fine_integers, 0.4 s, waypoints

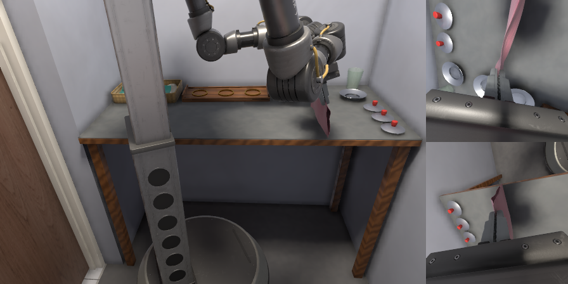R 445 -59 127, 32 -13 -94, -85 39 -35, 2. L 519 105 127, 31 -14 -94, -86 39 -34, 2. Base. Camera -156 -756 511, 25 81 -52, 94 -32 -5
44550,-5869,12704,-15814,24431,-4307,209,51929,10516,12663,-15867,24525,-4327,200,0,0,0

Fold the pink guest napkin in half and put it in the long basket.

41822,-5819,14818,-15581,23510,-5740,0,48810,10764,14745,-15580,23558,-5737,0,11,0,-2
